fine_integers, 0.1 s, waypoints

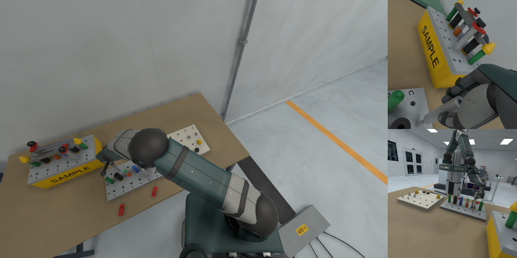R 327 642 144, 2 3 -100, 40 92 3, 12, tips 15 32 124, 24 59 125, 6 59 125. Base. Head 0 54. Camera 13 173 898, 59 0 -81, 0 -100 0
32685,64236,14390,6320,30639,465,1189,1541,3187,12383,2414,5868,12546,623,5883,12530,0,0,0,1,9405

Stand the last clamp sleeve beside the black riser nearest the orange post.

32680,64207,10609,6326,30628,489,0,1641,4346,12037,2213,5068,12246,598,5311,12298,0,2,-1,-62,9397
